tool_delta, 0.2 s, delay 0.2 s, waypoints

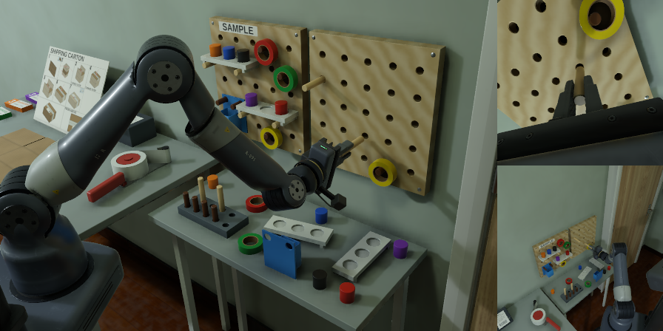R 179 534 1007, 67 0 74, -18 97 16, 15. Camera 793, -4 48 87, 100 8 0

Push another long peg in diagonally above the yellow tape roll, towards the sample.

R501500521499500500485
